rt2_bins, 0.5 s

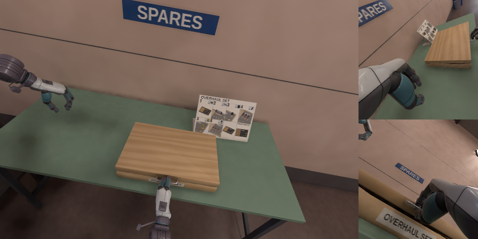R 685 -366 87, 84 39 -37, 34 16 93, 0, tips 21 48 152, 29 66 154, 6 68 153. L 593 229 321, -1 0 -100, -94 34 1, 25, tips 22 -35 153, 30 -81 155, 6 -81 154. Base. Camera 296 -562 928, 67 31 -67, 52 -84 13

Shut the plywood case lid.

0 128 128 125 128 128 129 255 128 128 128 128 128 128 128 128 128 128 128 128 128 128 128 201 128 128 128 128 128 128 128 128 128 128 128 128
